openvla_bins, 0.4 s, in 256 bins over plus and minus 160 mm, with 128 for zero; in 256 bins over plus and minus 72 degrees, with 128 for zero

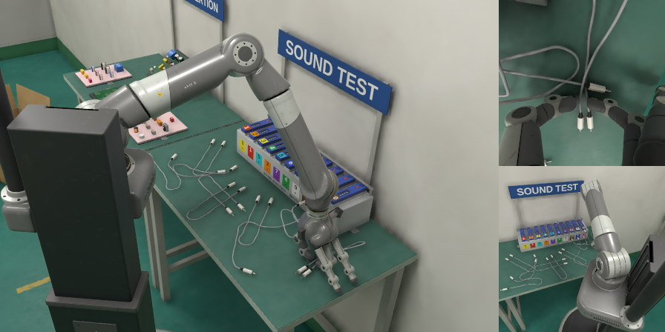R 192 283 1543, 2 85 53, 60 41 -69, 16, tips 0 -21 158, 30 125 157, 0 18 160, -30 124 157. Base. Camera 1912, 1 -82 -57

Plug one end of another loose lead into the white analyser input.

128 128 128 128 128 128 11 128 132 128 128 128 128 128 124 128 128 128 128 128 128 128
